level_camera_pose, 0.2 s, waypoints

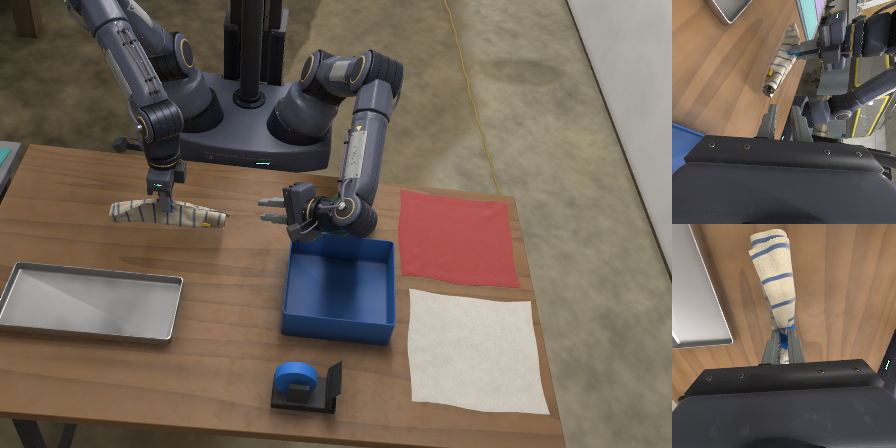R -229 1132 1083, 0 100 -1, 4 1 100, 10. L -13 1067 1026, -75 48 45, -25 -84 48, 20. Base. Camera 1248, 9 73 68, 99 -12 0
R443783521500600499504501600010 L497767506425548545475416548020 B500500500

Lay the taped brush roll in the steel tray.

R434781512501600501503499600009 L497767506425548545476416549020 B499499500
